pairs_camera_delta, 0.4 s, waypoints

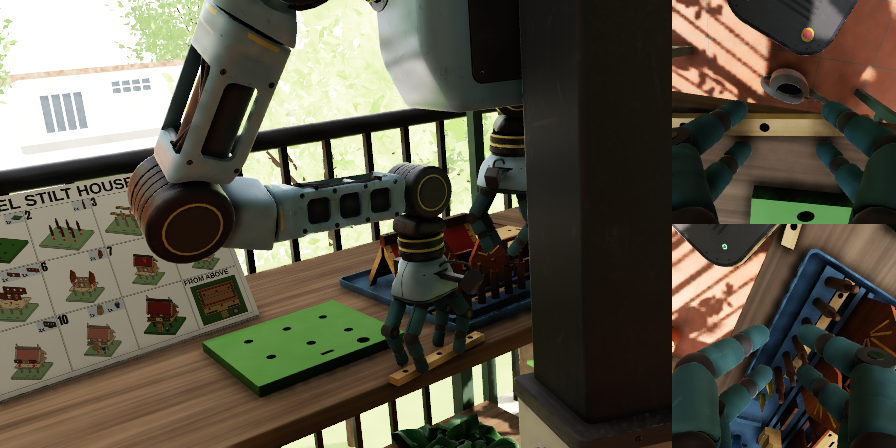R 252 27 978, 1 96 27, -87 -13 48, 20, tips 19 -19 131, 19 18 131, -19 18 131, -19 -18 131. L 127 170 878, 11 97 23, -76 23 -60, 55, tips 19 36 131, 19 -35 131, -19 -35 131, -19 35 131. Base. Camera 398, -11 -97 -23

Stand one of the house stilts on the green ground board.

R: position x=+38 y=-14 z=+46 rotation rx=+1.0 ry=+35.8 rz=+5.3 grip=+1 thumb thumb_x=+0 thumb_y=-1 thumb_z=+0 index index_x=+0 index_y=+0 index_z=+0 middle middle_x=+0 middle_y=+0 middle_z=+0 ring ring_x=+0 ring_y=-1 ring_z=+0 | L: position x=-3 y=+5 z=+6 rotation rx=+0.1 ry=+1.5 rz=+0.4 grip=+1 thumb thumb_x=+0 thumb_y=+0 thumb_z=-1 index index_x=+0 index_y=+0 index_z=+0 middle middle_x=+0 middle_y=+0 middle_z=+0 ring ring_x=+0 ring_y=+0 ring_z=+0 | base forward=+0 left=+0 turn_left=+0.0
